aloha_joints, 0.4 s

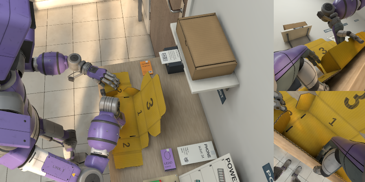R joints 57 27 -68 109 48 -98 68, 329 -31 38, -57 0 -82, 82 2 -57, 15, tips 15 31 124, 21 60 125, 4 62 125, -13 58 122. L joints -12 20 5 109 111 -37 -95, 367 153 46, 58 -47 -67, -52 42 -75, 66, tips 15 -6 124, 21 -87 126, 4 -87 125, -13 -88 122. Torso joints 511. Base. Camera 392 -522 1214, 7 47 -88, 98 -18 -2
[-0.209, 0.350, 0.079, 1.898, 1.946, -0.639, -1.662, 0.69, 0.015, -0.006, 0.124, 0.021, -0.087, 0.126, 0.004, -0.087, 0.125, -0.013, -0.088, 0.122, 0.995, 0.468, -1.182, 1.895, 0.837, -1.711, 1.194, 0.16, 0.015, 0.031, 0.124, 0.021, 0.060, 0.125, 0.004, 0.062, 0.125, -0.013, 0.058, 0.122, 0.511, 0.000, 0.000, 0.000]

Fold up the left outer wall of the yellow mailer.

[-0.203, 0.363, 0.076, 1.901, 1.946, -0.648, -1.650, 0.68, 0.015, -0.007, 0.124, 0.021, -0.088, 0.126, 0.004, -0.087, 0.125, -0.013, -0.088, 0.122, 0.909, 0.523, -1.289, 2.054, 0.517, -1.635, 1.311, 0.22, 0.015, 0.027, 0.125, 0.021, 0.064, 0.125, 0.004, 0.065, 0.125, -0.013, 0.062, 0.122, 0.511, 0.000, 0.000, 0.000]
